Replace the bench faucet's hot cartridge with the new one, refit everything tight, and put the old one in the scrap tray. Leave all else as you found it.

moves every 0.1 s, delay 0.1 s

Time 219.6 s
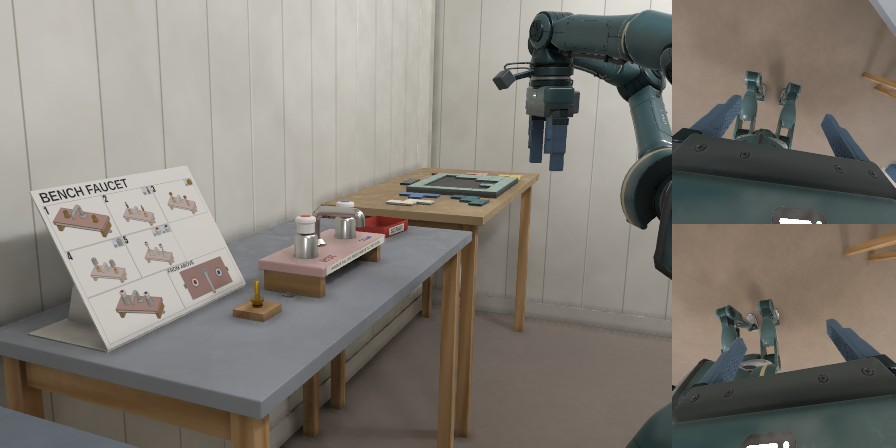C512 R608532595500600499503501600110e673496628 L590532527499600500503500600110e615490457

hold
B503499498
B510496493
B519493487
B529489481
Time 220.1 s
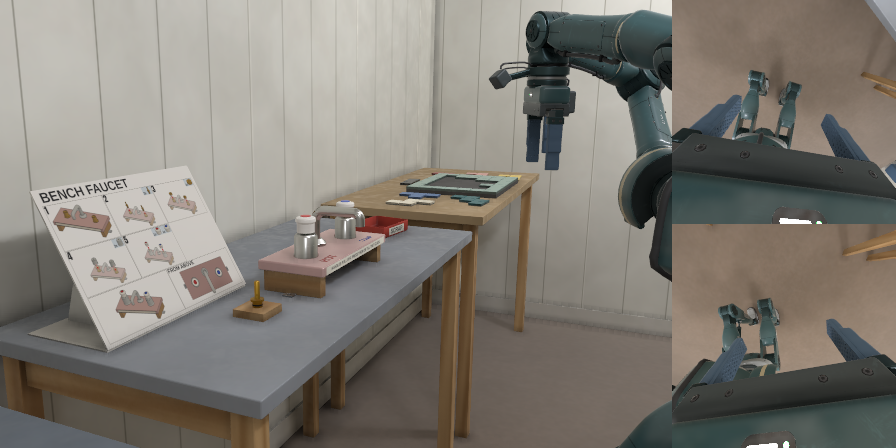C512 R607532597500600500505500600110e672496629 L587531529499600500504500600110e613490458

B539485474
B546482469
B552479465
B556477462
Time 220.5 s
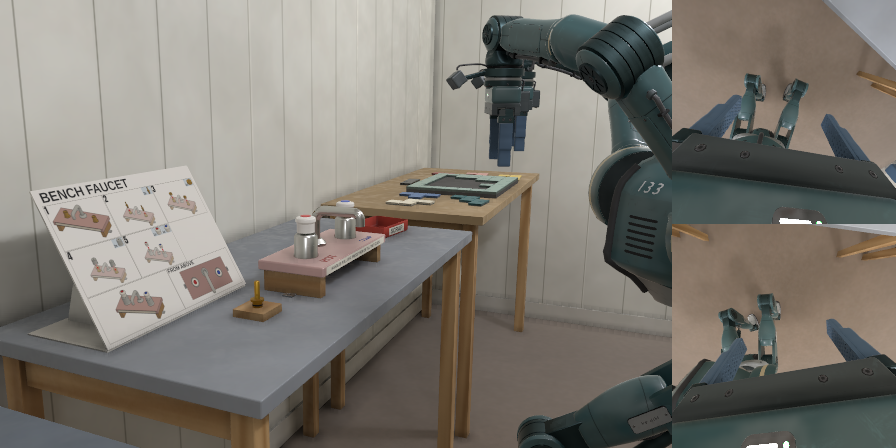C512 R596532611500600499513501599110e665496636 L571532544499600500512500599110e593490470

B559476459
B561475457
B561475458
B560476459
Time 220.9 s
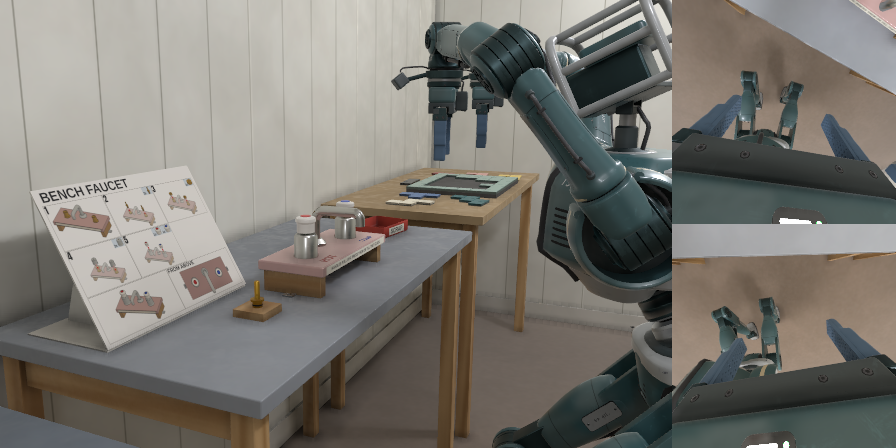C512 R583532632500600499526501597110e655496648 L550532569500600500525500597110e563490493

B557477461
B554478463
B548481467
B541484472
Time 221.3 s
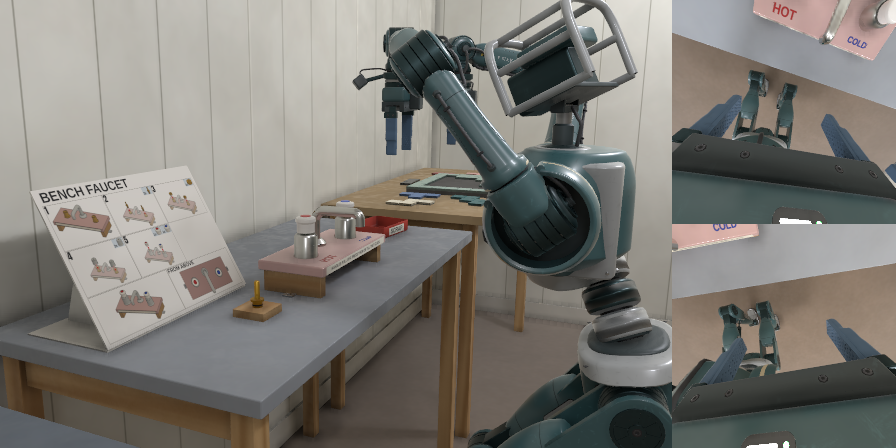C512 R573532654500600499537501593110e646496662 L532532595500600500536500593110e536490518

B533487477
B524491484
B514495490
hold
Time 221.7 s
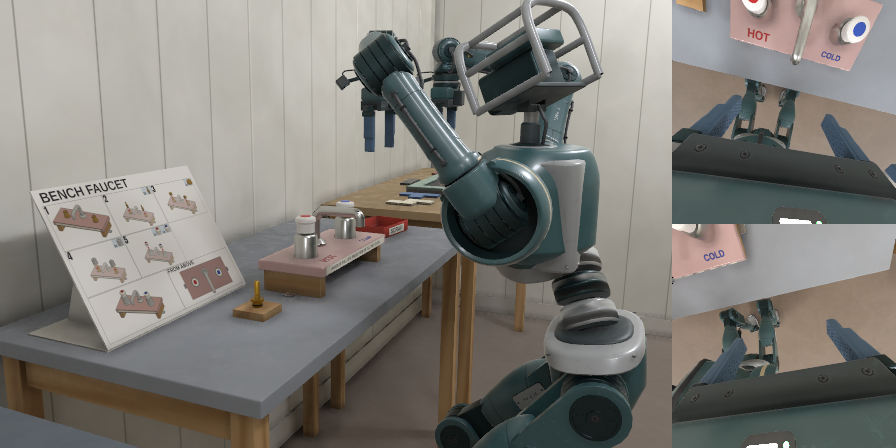C512 R569532666500600499542501591110e642496670 L525532610500600500542500591110e521490535

hold
hold
hold
hold
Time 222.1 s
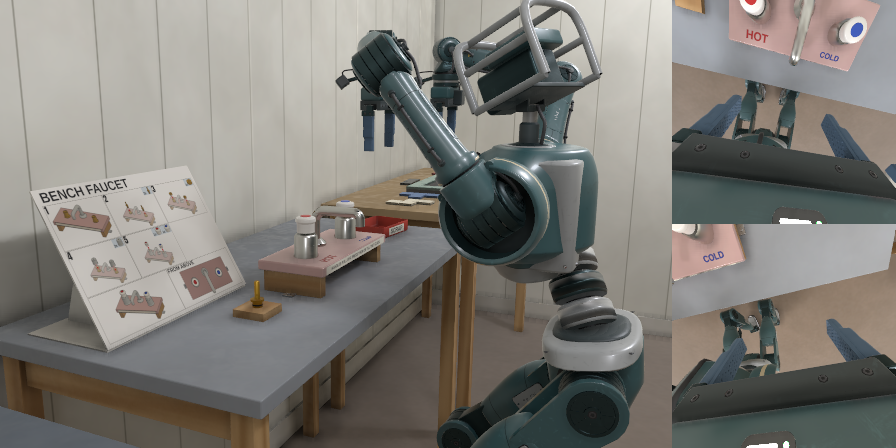C512 R569532665500600499543501590110e642496670 L525532610499600500542500591110e520490536

hold
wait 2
R501500502500501501500
R503500505499502502500
R505501508498504502500
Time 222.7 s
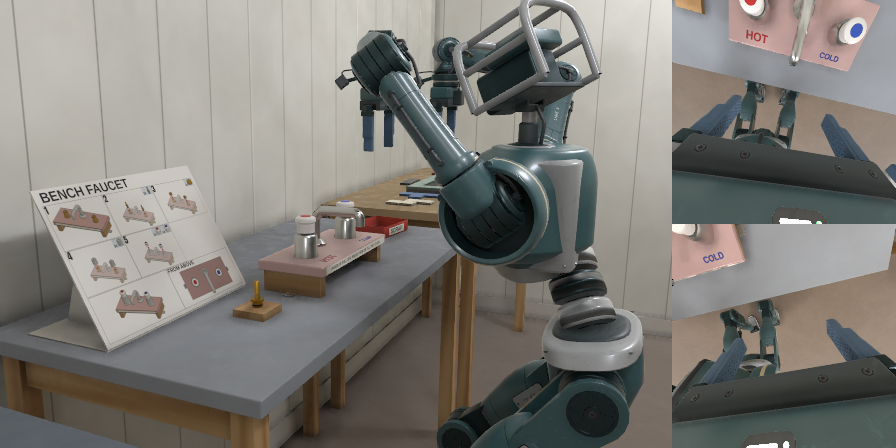C512 R569532666500600499543501590110e642496671 L525532610500600500542500591110e520490536

R507501511498505503500
R509502513497506505500e515513504
R510504515496507505500
R510506517496508506500
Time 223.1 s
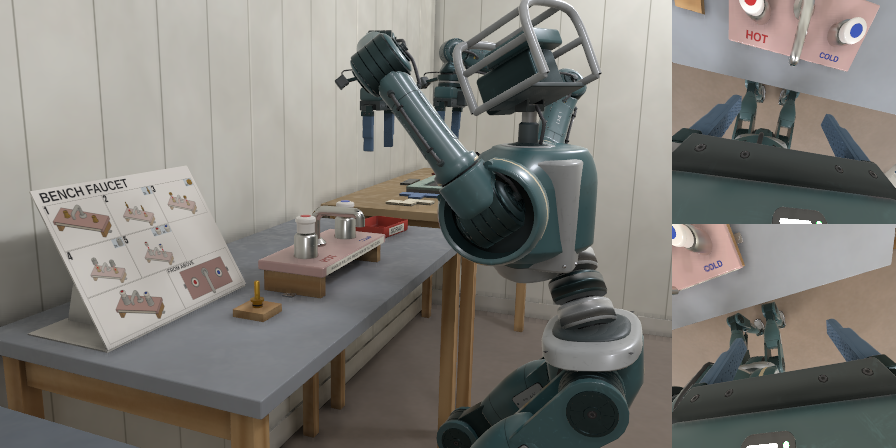C512 R572533670494600496549506587110e647501673 L525532610500600500542500591110e520490536

R510508518495509506500
R510510517494508506500e515528510
R508513517493507506500e513529510
R505515516493507507500e510534513
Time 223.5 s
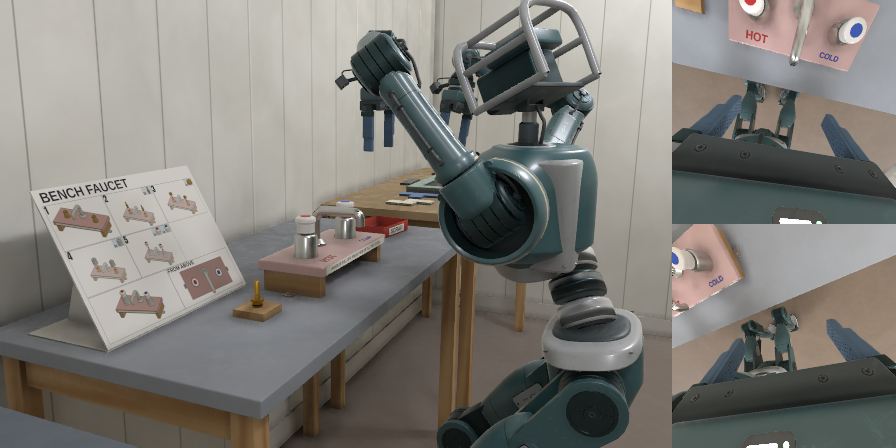C512 R576536678484598489559518579110e654513677 L525532610500600500542500591110e520490536

R501518514492507506500e506536515
R496520511492505505500e500538517
R491520508492503505500e493537518
R487520504492501504500e489537518
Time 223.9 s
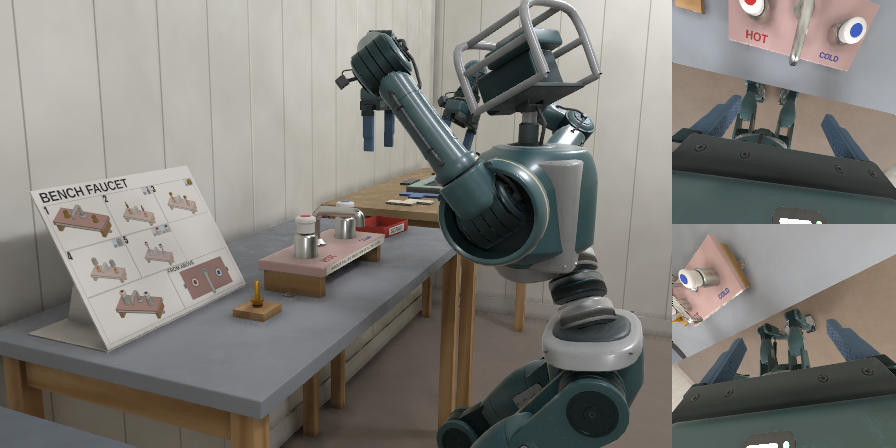C512 R577544684473594479563533570110e656529684 L525532610500600500542500591110e520490536

R482520500493500503500e483534518
R476518496495498502500e478530518
R472515492496497502500e471525519
R470512488498496501500e466523516
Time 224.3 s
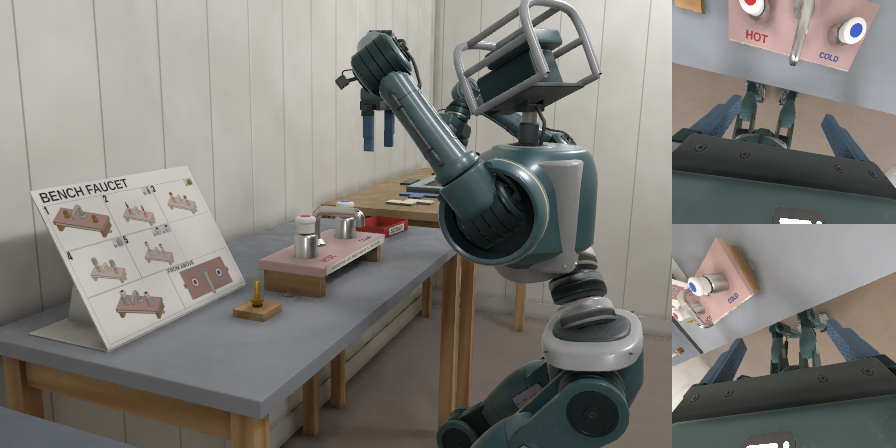C512 R569553684469590469561544566110e649543692 L525532610499600500542500591110e520490536

R468509484500495500500e462515515 Le501499500
R467505481502494500500e460508512
R465501478505493500500e457500511 Le500500500
R467500477507493499500e459493508 Le500501499
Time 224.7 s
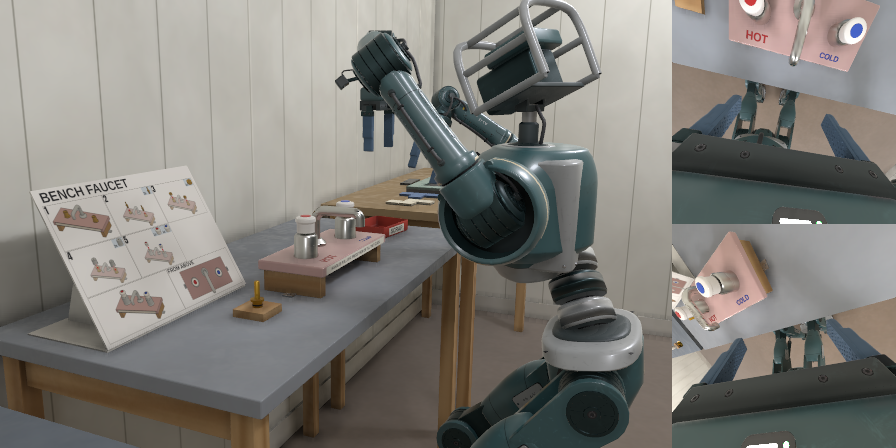C512 R555557678471590467556544570110e633551698 L525532610499600500542500591110e521490536

R472497478508494499500e462488504
R475496479509495499500e465486502
R476495479511496499500e465480499
R479494480512497499500e469478497
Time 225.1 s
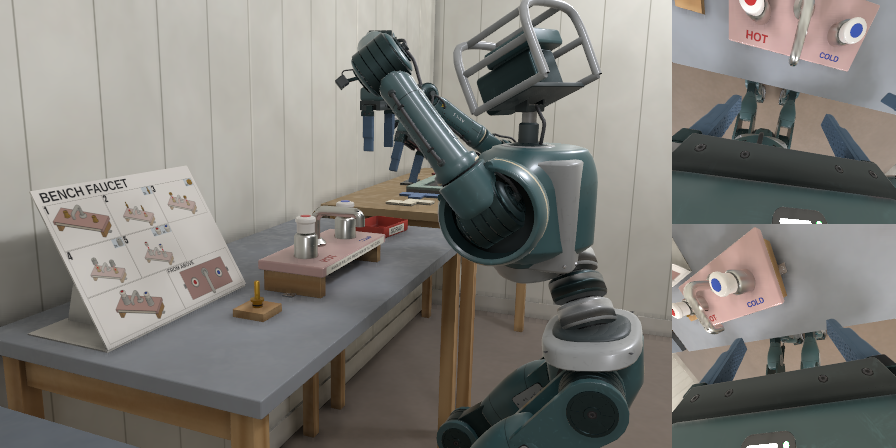C512 R542556668476594475550534580110e615546701 L525532610499600500542500591110e521490536

R483493483512497500500e474477495
R485493486512498500500e477475493
R487493488511499500500e482477493
R490494490510499500500e483480492
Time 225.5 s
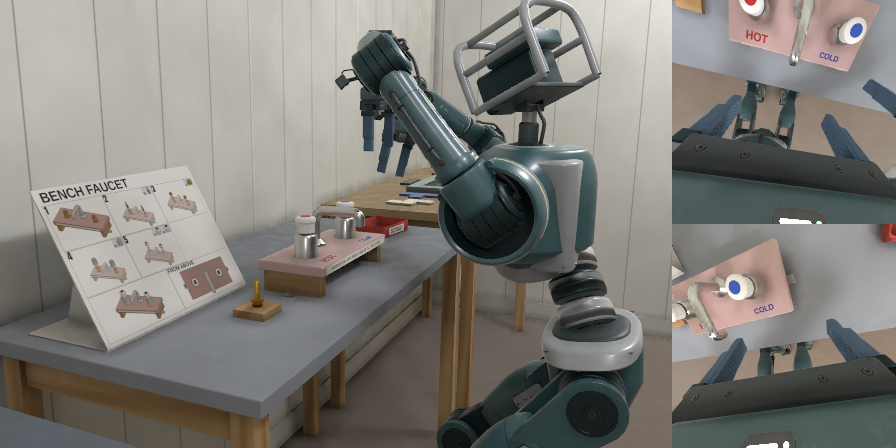C512 R534553660478597493546517587110e603535699 L525532610499600500542500591110e521490536

R492494492509499500500e488482493
R493495493508500501500e491483493
R495496495507500501500e493487494
R497497497505500500500e495491496
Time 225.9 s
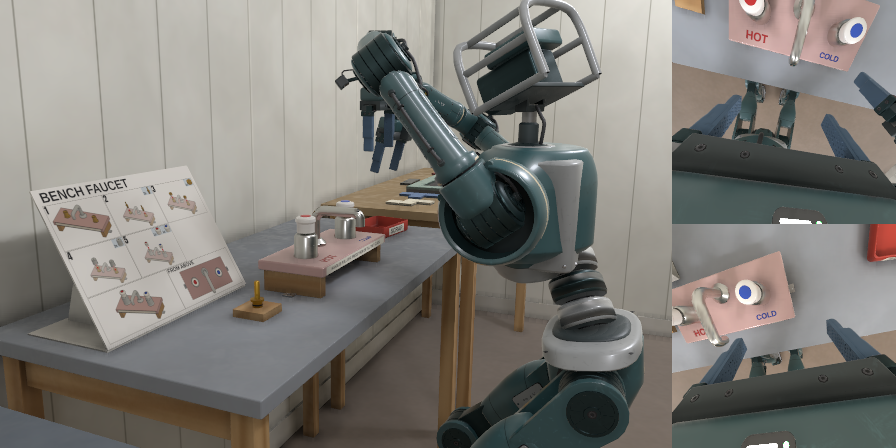C512 R530550656477597507546505589110e597527695 L525532610499600500542500591110e521490536

R498498499503500500500e497494497
R499499500
hold
hold
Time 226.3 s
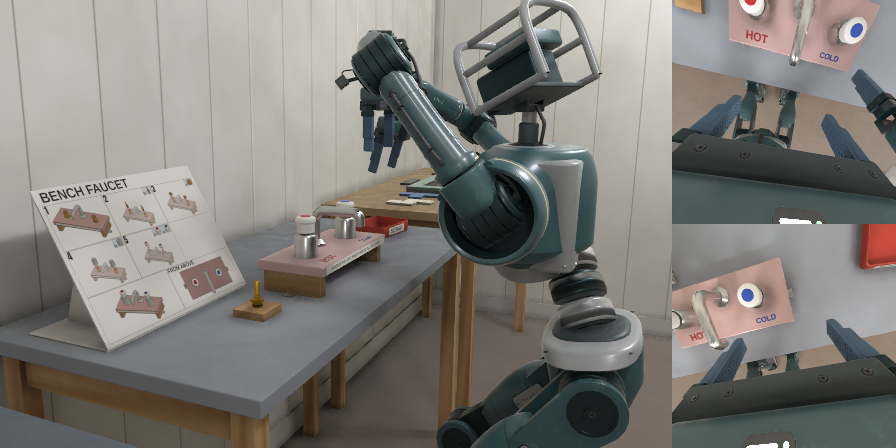C512 R529550656477597512546500589110e596524694 L525532610499600500542500591110e521490536

L489505498500500500466
L477512496
L465518495500501500500
L458521494500502500500
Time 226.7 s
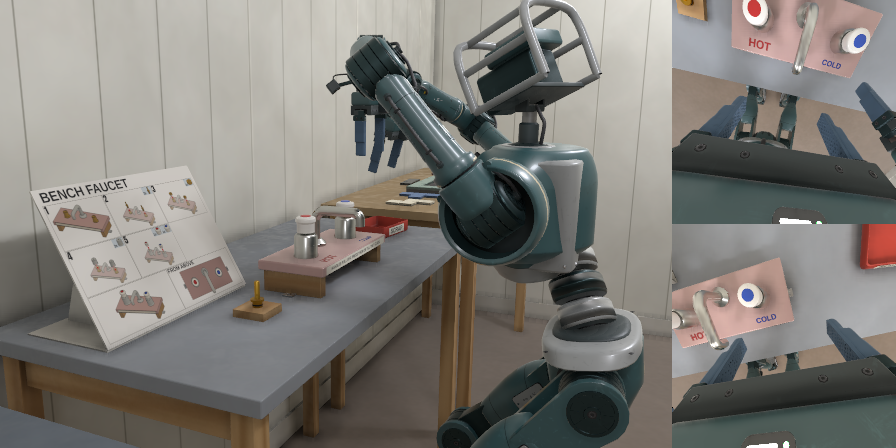C512 R529549656477597512546500589110e596524694 L518535609500600500542500591093e518492535

L454523493
L453523493500501500500e483516494
L453525493500501500500e484516496
L456526493500502500500e484517497
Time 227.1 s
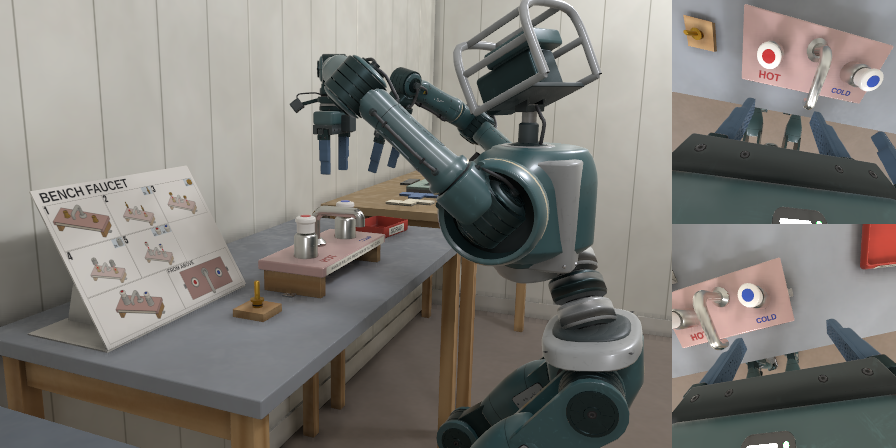C512 R529549656477597512546500589110e596524694 L498545606500600500544500590076e509499533

L464529495e486517498
L473532496e488516498
L485528498
L494522499
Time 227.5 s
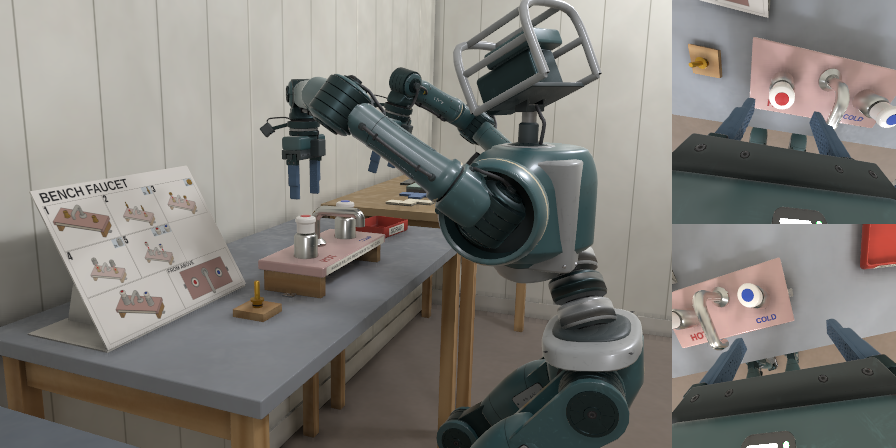C512 R529550656477597512546500589110e596524694 L483558604501600500545500589076e503506532

L498512500
L500503500
hold
hold
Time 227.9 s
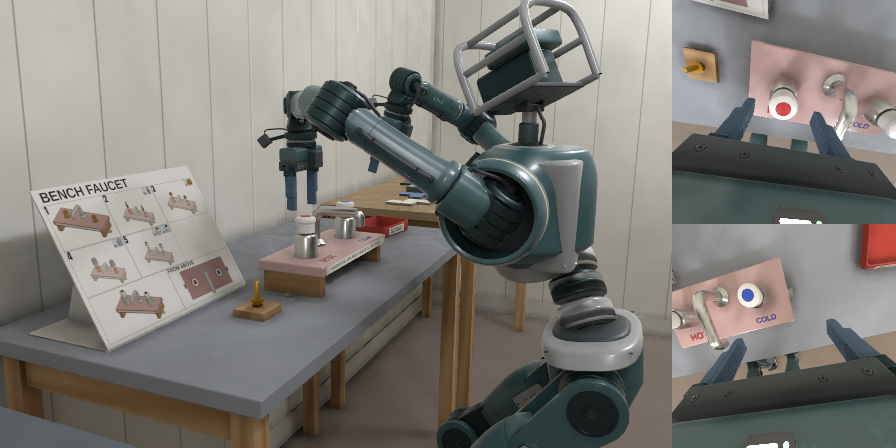C512 R529549656477597512546500589110e596524694 L482563604500600500546500589076e501509531

L500500500
hold
L501504500500500500490
L502511499500499500500
L503517499
L503521499500499500500
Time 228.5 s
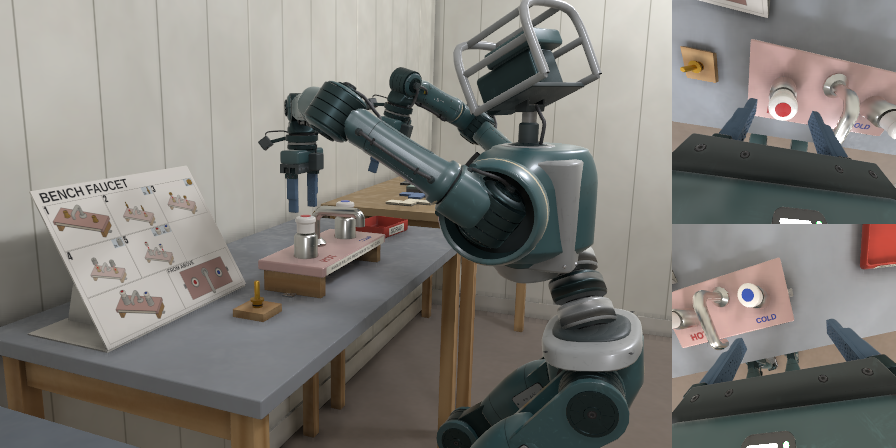C512 R529549656477597512546500589110e596524694 L483565604500600500545500589067e501510531

L502520499
L501516500
L501511500500500500460
L500506500500500500460
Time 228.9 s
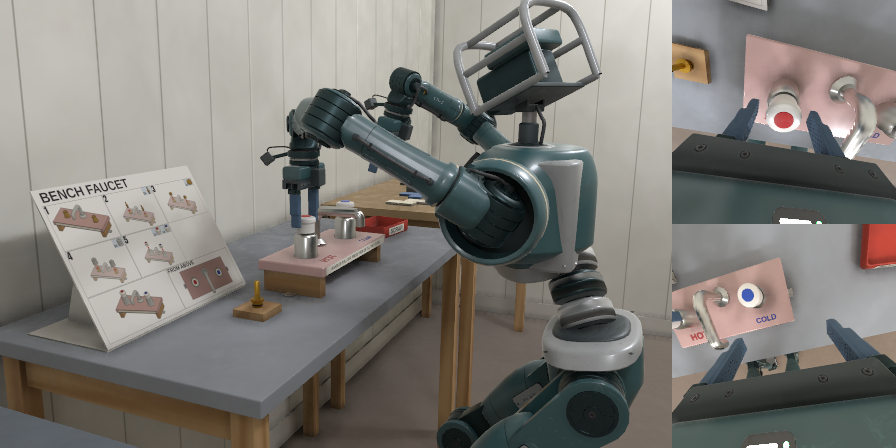C512 R529549656477597512546500589110e596524694 L484573603500600500544500590066e499512530

L500502500500500500460
L500501500500500500460
L500500500500500500460
L500500500500500500490
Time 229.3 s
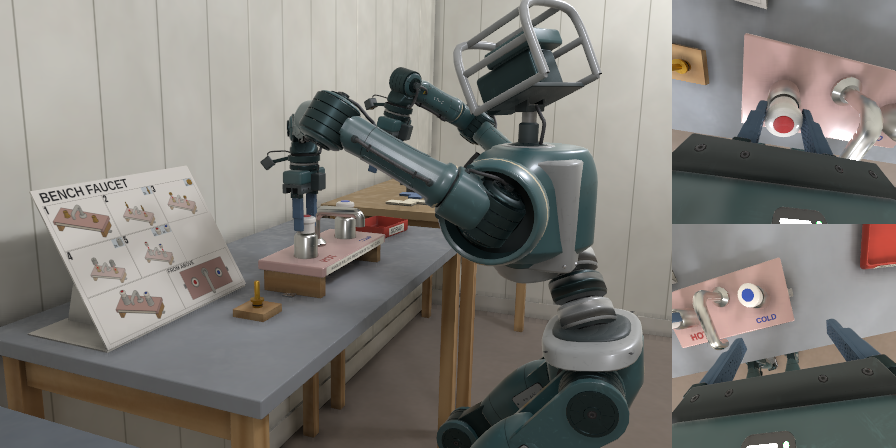C512 R529549656477597512546500589110e596524694 L484575603500600500544500590044e499513530

L500500500500500500490
L500500500500500500490
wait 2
L500492500e503494500
L500483500e505491500
L500478500e505492500
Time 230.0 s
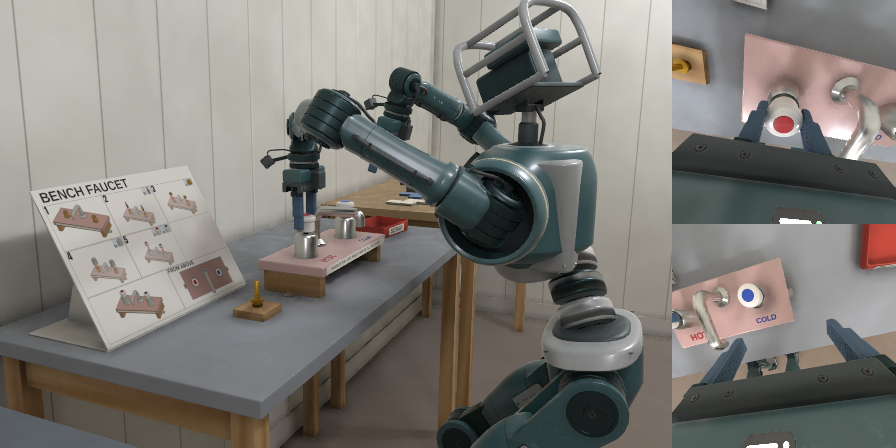C512 R529549656477597512546500589110e596524694 L484572603500600500544500590044e499512530

L500480501e505494501
L500481501e505493501
L500483500
L500490500
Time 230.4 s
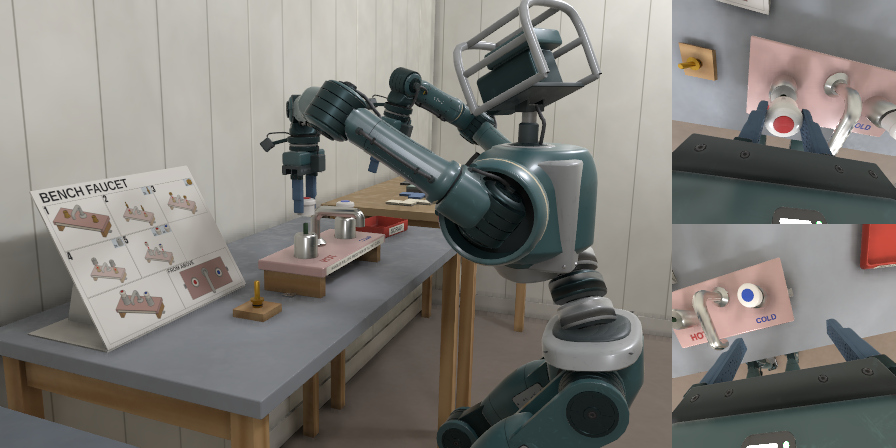C512 R529549656477597512546500589110e596524694 L484564603500600500544500590044e501509530

hold
L500500500
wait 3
L508503493
L518508486
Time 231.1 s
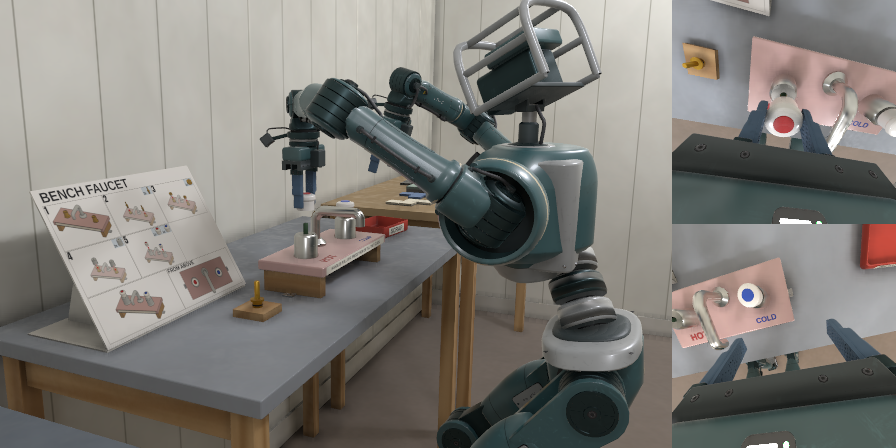C512 R529549656477597512546500589110e596524694 L484562603500600500544500590044e502508531

L527512479
L532517474e502495471
L535520471e503496470
L535524471e501499473
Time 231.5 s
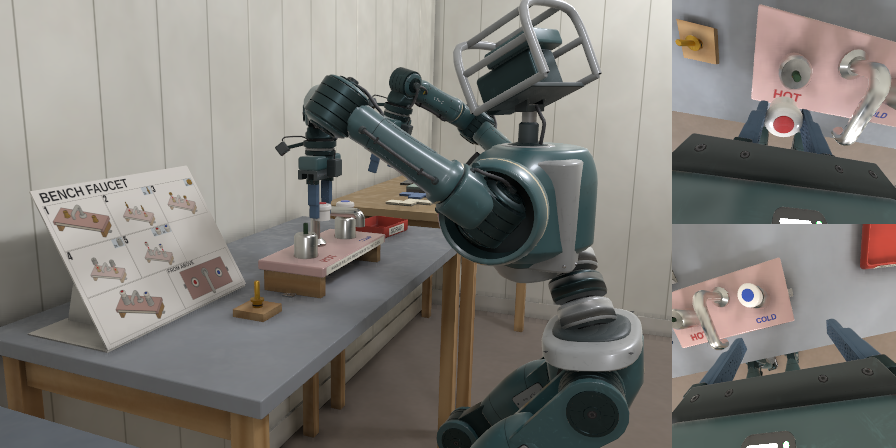C512 R529550656477597512546500589110e596524694 L494568595499600500544500590044e502506520

L532530474e499503479
L527536479e497506487
L517543487500500499500e494510497
L508546493
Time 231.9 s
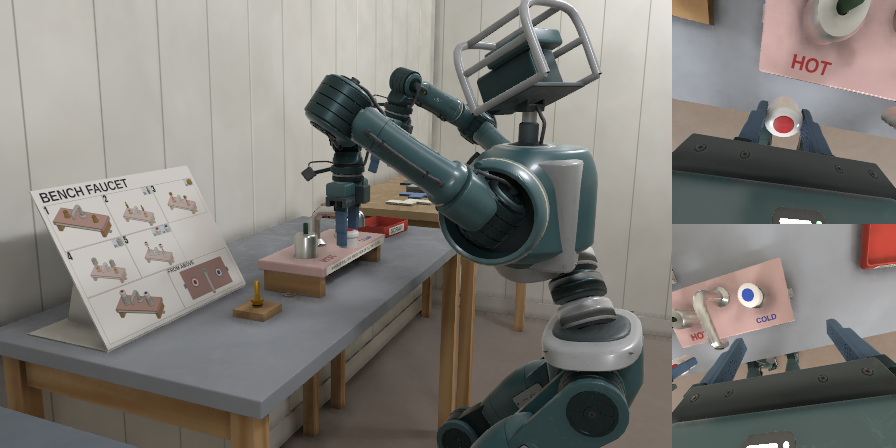C512 R529550656477597512546500589110e596524694 L508581584499600500544500590044e502507511

L504543497
L502538499
L500528500
L500518500
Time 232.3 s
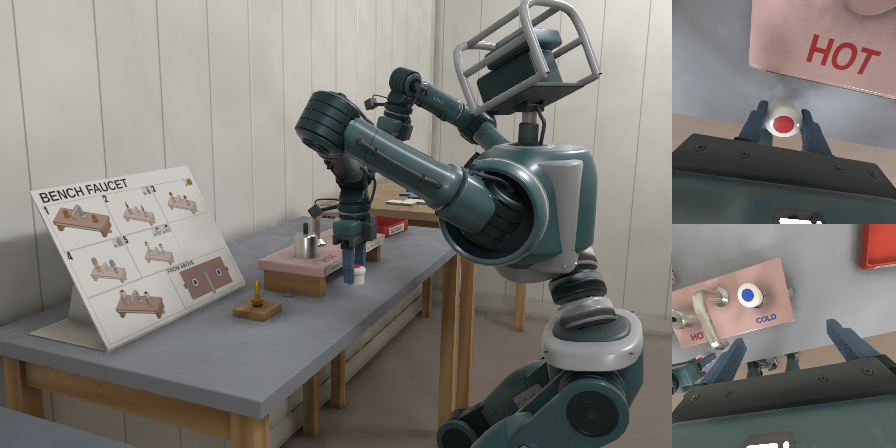C512 R529549656477597512546500589110e596524694 L510600582500600500544500590044e497514515

L500508500
L500502500
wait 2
L500501500
L500503500
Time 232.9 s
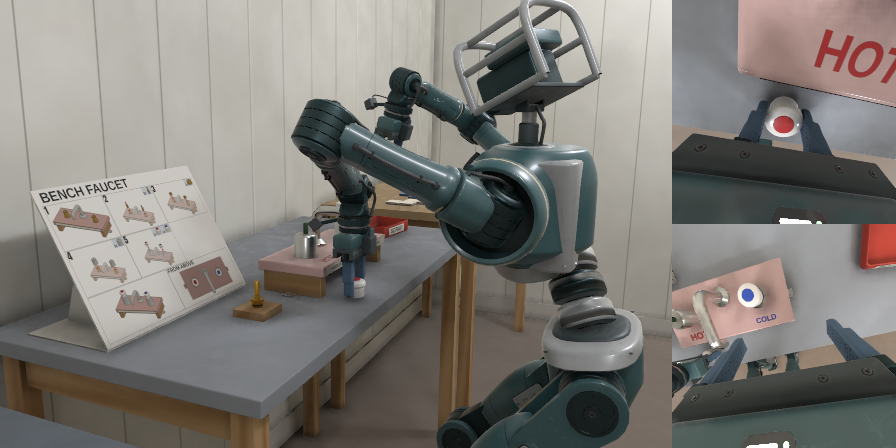C512 R529549656477597512546500589110e596524694 L510605582500600500544500590044e496516516

L500504500e500499503
L500505500e500499503
L500505500
L500505500
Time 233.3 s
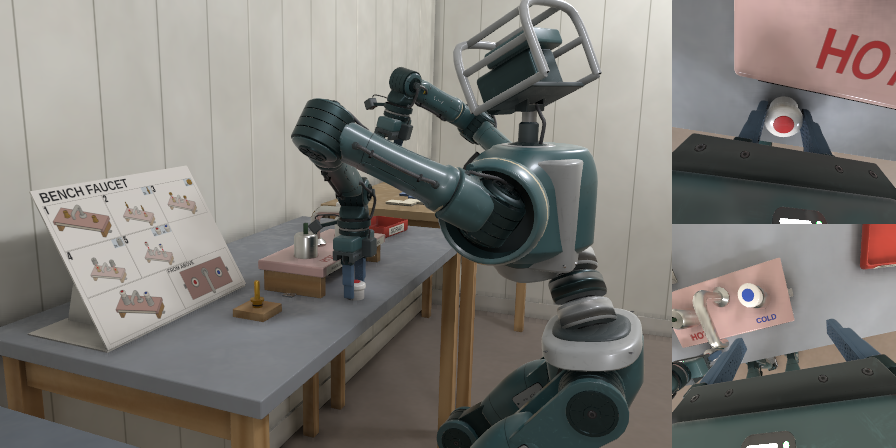C512 R529549656477597512546500589110e596524694 L510606582500600500544500590044e496516517

L500500500
hold
hold
hold
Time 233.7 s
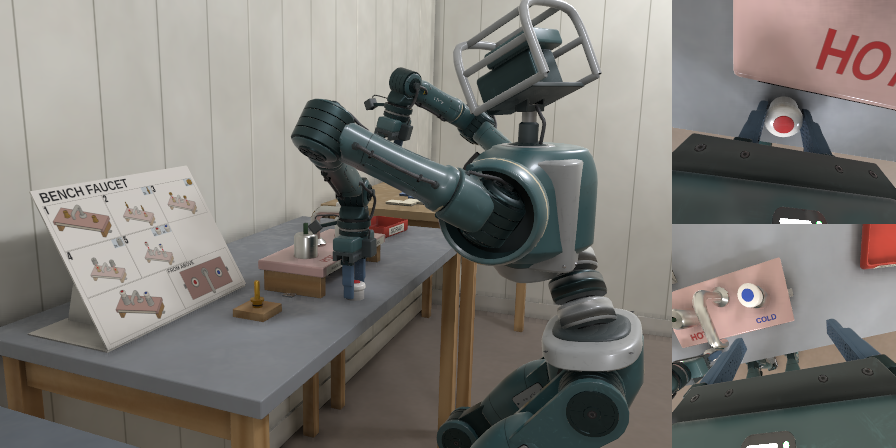C512 R529550656477597512546500589110e596524694 L510606582500600500544500590044e496516517

hold
hold
L500500499500500500523
hold
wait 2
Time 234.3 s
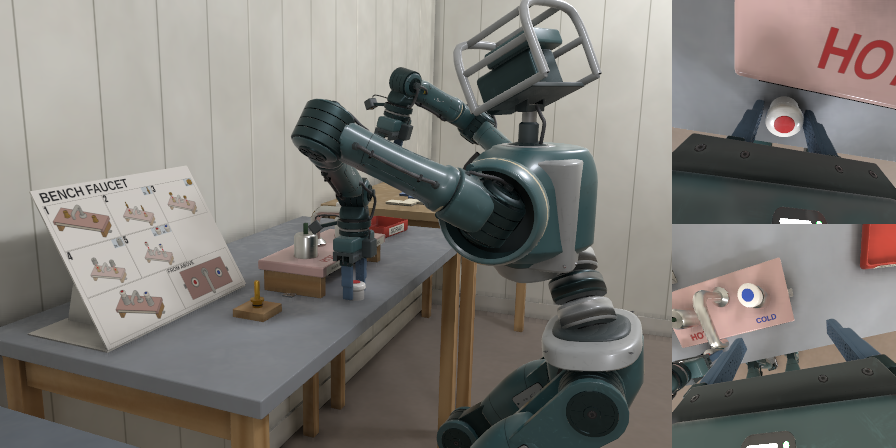C512 R529549656477597512546500589110e596524694 L510606582500600500544500590058e496516517

hold
hold
L500494500
L500483500
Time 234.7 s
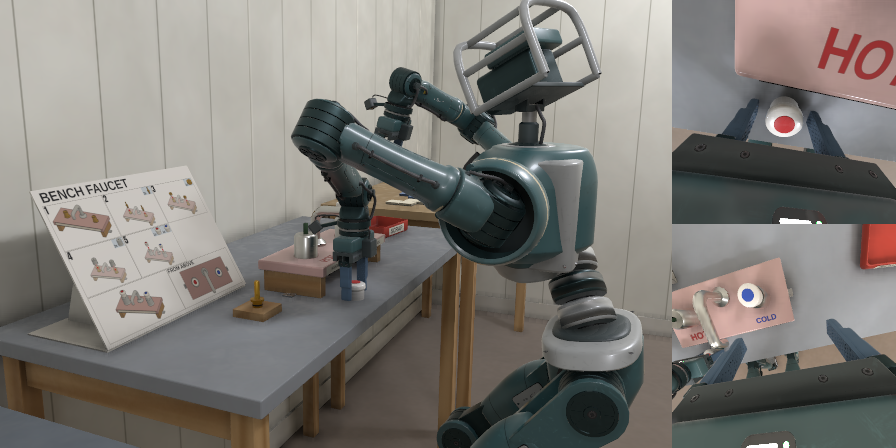C512 R529549656477597512546500589110e596524694 L510606582500600500544500590067e496516517

L500469501
L500458501
L496453503e511482489
L491451507e511483494
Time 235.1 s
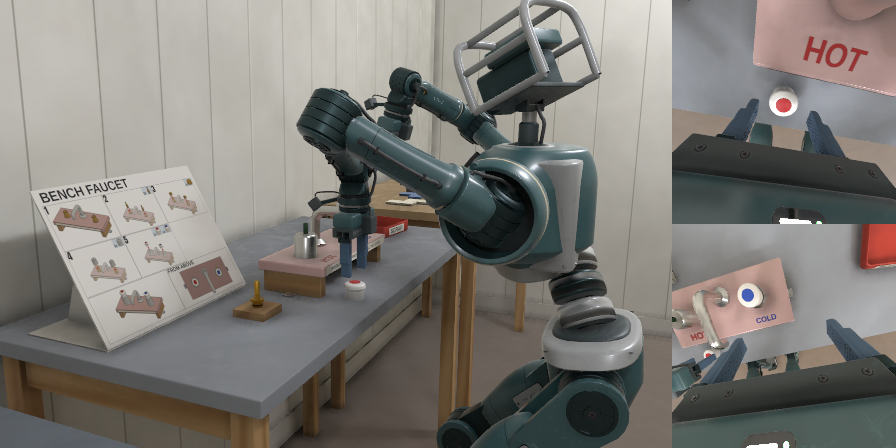C512 R529549656477597512546500589110e596524694 L510591582500600500544500590067e498512513

L484455513500500500506e508488502
L476461520e504493511
L469470525e501497521
L464476529e499500527
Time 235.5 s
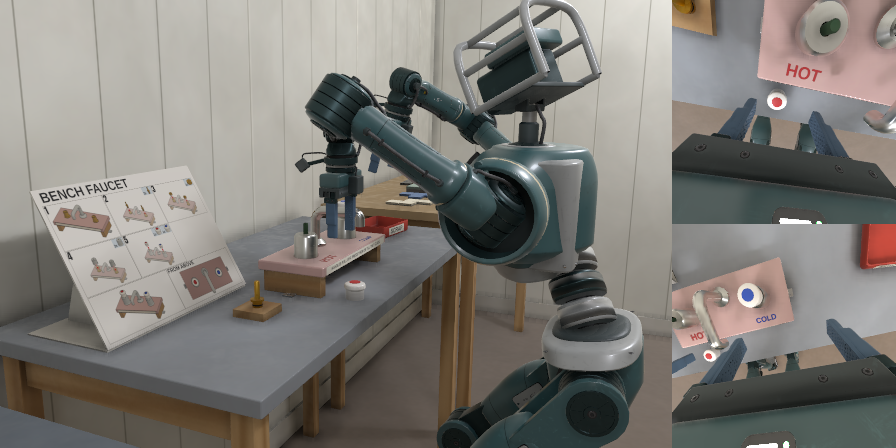C512 R529549656477597512546500589110e596524694 L502572589500600500544500590073e502506513

L466484528e497503529
L467490526e497506529
L474502520
L483517513
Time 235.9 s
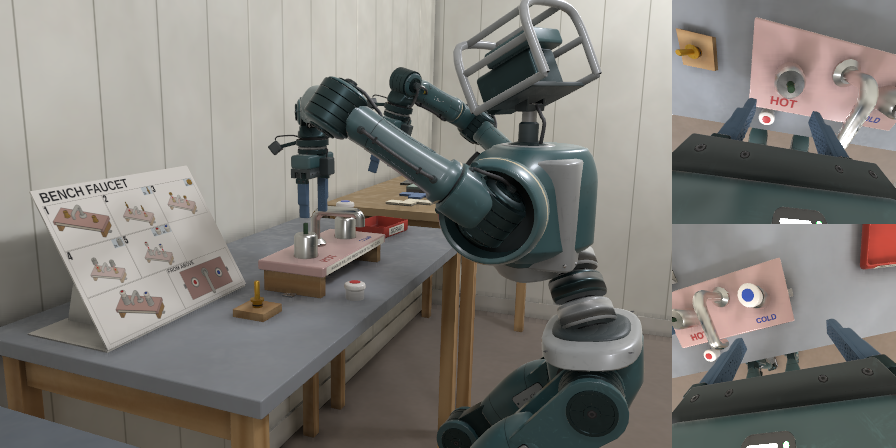C512 R529550656477597512546500589110e596524694 L487566600501600500544500590073e501508525

L492529507
L497535503
L499533501
L500527500e496507501
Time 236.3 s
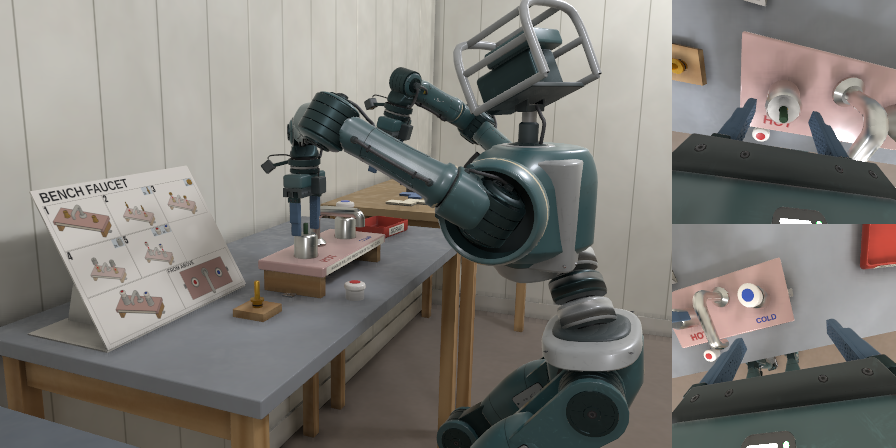C512 R529549656477597512546500589110e596524694 L484578603500600500544500590073e498513530

L500517499500500500460
L501508500500500500460
L500503500500500500460
L500501500500500500460
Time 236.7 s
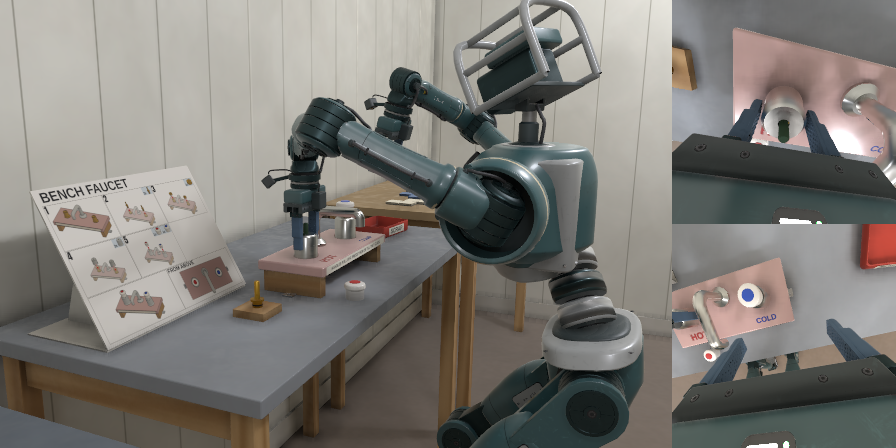C512 R529549656477597512546500589110e596524694 L484585603500600500544500590054e497516531

L500500500500500500490
L500500500500500500490
L500500500500500500490
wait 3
L500489500
L500477500
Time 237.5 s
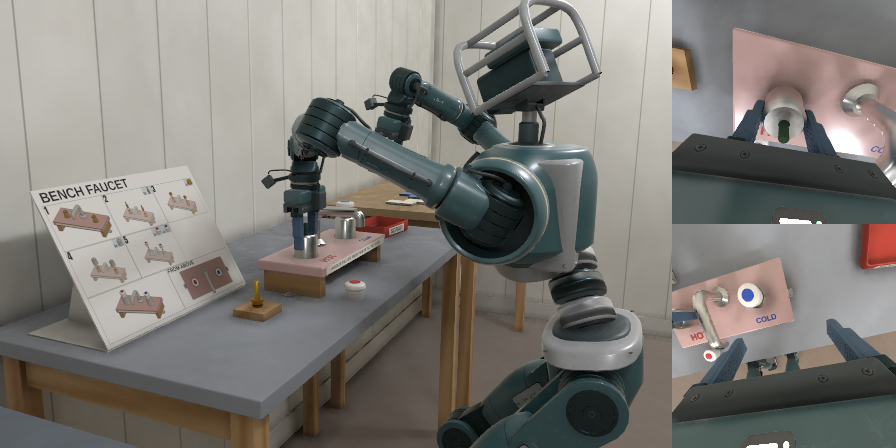C512 R529549656477597512546500589110e596524694 L484585603500600500544500590052e497516531

L500470500
L500468500
L500467500
L500467499e509487500
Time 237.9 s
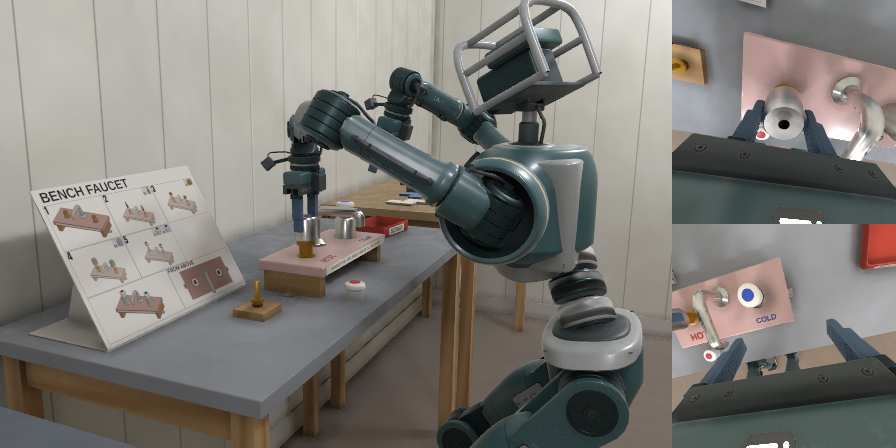C512 R529549656477597512546500589110e596524694 L484573603500600500544500590052e499512530

L501472495e508487496
L503478489
L506492476
L509506464
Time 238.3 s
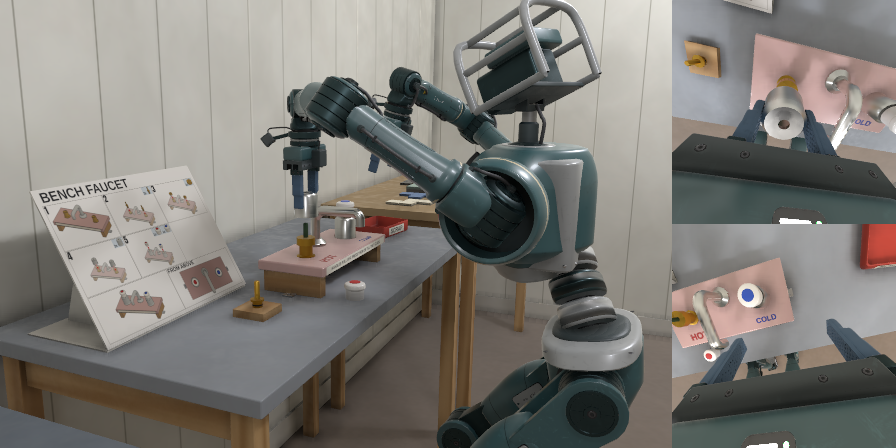C512 R529549656477597512546500589110e596524694 L485561601500600500544500590052e502507528

L510515457
L512518454
L512521454e504506454
L511526455
